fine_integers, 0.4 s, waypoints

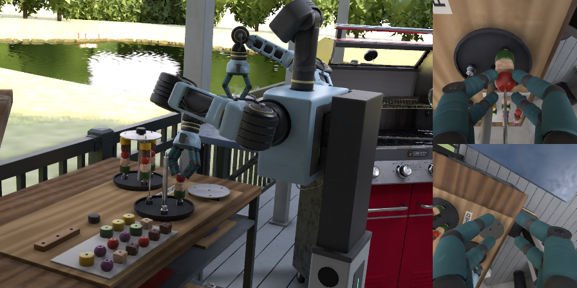R 443 -373 338, -1 0 -100, -88 -48 0, 27, tips 19 -22 131, 19 22 131, -19 22 131, -19 -22 131. L 429 0 131, -3 34 -94, -100 -8 0, 17, tips 19 17 131, 19 -17 131, -19 -17 131, -19 17 131. Base. Camera -467 1403 639, 47 -85 -24, -87 -50 6
44276,-37339,33802,27010,-16013,-89,2701,1857,-2158,13125,1857,2163,13126,-1857,2164,13126,-1857,-2190,13127,42947,-1,13061,-21165,19560,3770,1747,1857,1687,13099,1857,-1680,13106,-1857,-1709,13103,-1857,1695,13121,0,0,0

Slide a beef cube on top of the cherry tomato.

44242,-37322,33822,27004,-16010,-77,2730,1856,-2180,13131,1857,2201,13135,-1857,2202,13135,-1857,-2228,13135,42529,1125,22608,-21080,19647,3740,2115,1857,1886,13099,1857,-1880,13106,-1857,-1909,13103,-1857,1895,13121,-9,13,-3
